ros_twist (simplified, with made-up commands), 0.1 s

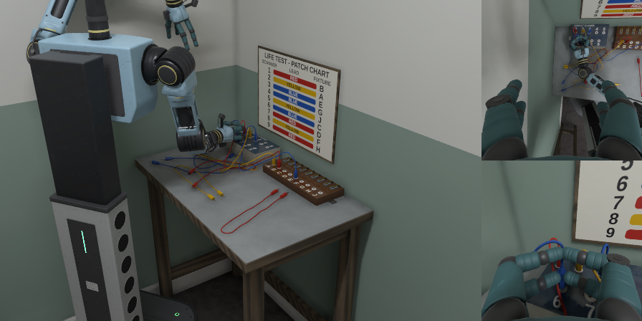R 631 -207 102, 95 -32 -3, -32 -95 0, 0, tips 19 -4 110, 19 6 110, -19 9 108, -19 -9 108. L 445 -61 500, 29 2 -96, -51 -84 -17, 112, tips 19 66 131, 19 -66 131, -19 -66 131, -19 66 131. Base. Camera -1132 -926 853, 84 34 -43, 37 -93 -2

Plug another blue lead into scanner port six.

right_twist: {linear: {x: 0.005, y: -0.001, z: -0.031}, angular: {x: 0.00, y: 0.00, z: 0.00}}
right_gripper: {position: 0.000}
right_thumb: {thumb_x: 0.000, thumb_y: 0.000, thumb_z: 0.000}
right_index: {index_x: 0.000, index_y: 0.000, index_z: 0.000}
right_middle: {middle_x: 0.000, middle_y: 0.000, middle_z: 0.000}
right_ring: {ring_x: 0.000, ring_y: 0.000, ring_z: 0.000}
left_twist: {linear: {x: 0.000, y: 0.000, z: 0.000}, angular: {x: 0.00, y: 0.00, z: 0.00}}
left_gripper: {position: 0.112}
left_thumb: {thumb_x: 0.000, thumb_y: 0.000, thumb_z: 0.000}
left_index: {index_x: 0.000, index_y: 0.000, index_z: 0.000}
left_middle: {middle_x: 0.000, middle_y: 0.000, middle_z: 0.000}
left_ring: {ring_x: 0.000, ring_y: 0.000, ring_z: 0.000}
cmd_vel: {linear: {x: 0.000, y: 0.000}, angular: {z: 0.00}}
